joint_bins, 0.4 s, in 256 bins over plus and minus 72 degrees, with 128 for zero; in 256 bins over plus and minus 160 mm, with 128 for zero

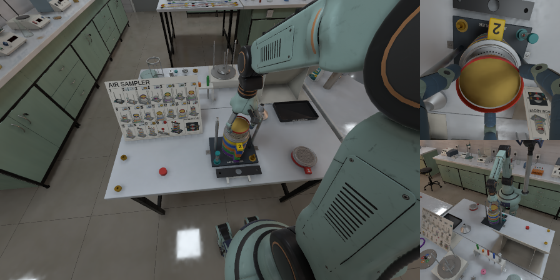R joints 0 5 112 0 54 -62, 402 0 219, 1 1 -100, 48 88 1, 83, tips 0 -49 147, 43 24 147, -43 25 147. Torso joints 271. Base. Head -12 56. Camera 43 195 679, 55 -12 -83, -21 -98 0

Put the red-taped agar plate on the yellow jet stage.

128 129 129 128 126 128 122 128 128 128 128 128 128 128 128 128 128 128 128 128 128 128
